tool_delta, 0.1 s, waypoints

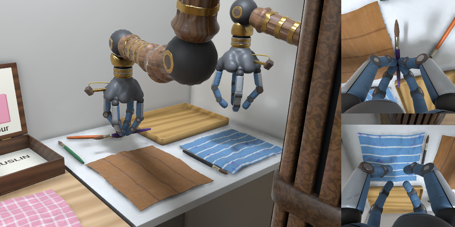R 217 340 1112, 0 100 0, -100 0 9, 45, tips 0 -32 179, 32 0 179, 0 32 179, -32 0 179. L -139 441 1105, 0 100 0, -95 0 31, 7, tips 0 13 175, 14 -3 176, 3 -13 176, -12 4 176. Camera 516, 1 32 95, 100 -3 0

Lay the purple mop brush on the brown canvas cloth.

R501500500500500500501t500500499i500500500m500500500r500500500 L534476508500500484493t500484490i472503480m497528480r527496480
